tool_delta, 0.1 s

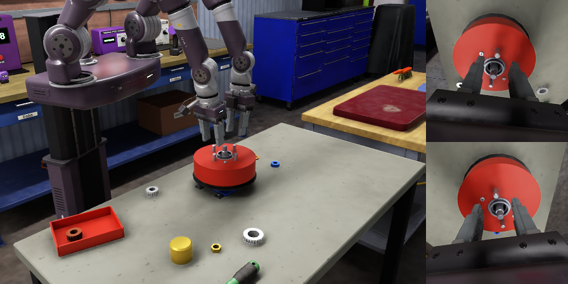R -3 487 1152, 10 99 11, -72 -1 69, 49. L 72 488 1231, -10 99 -11, 72 0 -69, 42. Base. Camera 668, 0 40 92, 100 1 0

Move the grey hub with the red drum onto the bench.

R499500507500500499500 L497500506500500500500 B500500500
